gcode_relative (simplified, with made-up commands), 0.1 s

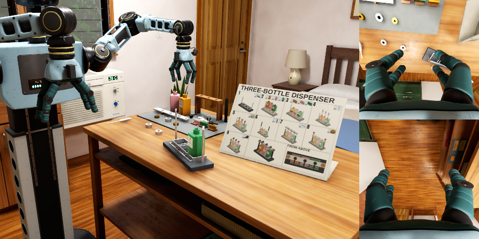R 555 -125 308, 0 0 -100, 0 100 0, 112, tips 19 -66 131, 19 66 131, -19 66 131, -19 -66 131. L 290 527 269, 1 -1 -100, 100 7 1, 60, tips 19 38 131, 19 -38 131, -19 -38 131, -19 38 131. Base. Camera 1345 -464 548, -70 65 -31, 68 74 1

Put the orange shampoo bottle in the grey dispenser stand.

T2 G91 G1 X-17.1 Y17.5 Z-8.1 A-0.2 B0.0 C-1.6 S59.9
